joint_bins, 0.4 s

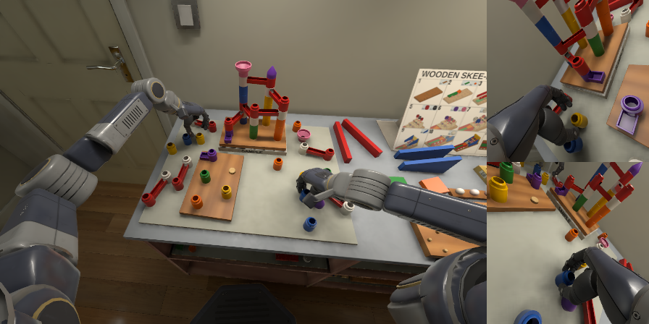R joints 77 80 -114 124 39 -49 51, 403 -216 858, 0 0 -100, 97 26 0, 24, tips 16 29 123, 24 67 125, 6 68 125, -10 41 63, -21 39 57. L joints 25 73 -68 48 81 -61 -31, 680 140 895, 0 0 -100, -70 71 0, 42, tips 15 -18 125, 24 -75 125, 6 -76 125, -10 -40 66, -21 -39 59. Torso joints 552. Base. Camera 109 -4 1407, 62 -3 -78, -5 -100 0

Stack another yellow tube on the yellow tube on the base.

123 140 140 134 143 122 131 25 128 128 129 128 126 128 128 126 129 128 128 125 128 128 126 128 127 128 128 128 129 127 113 128 128 128 128 128 128 128 128 128 128 128 128 128 128 128 130 128 128 128
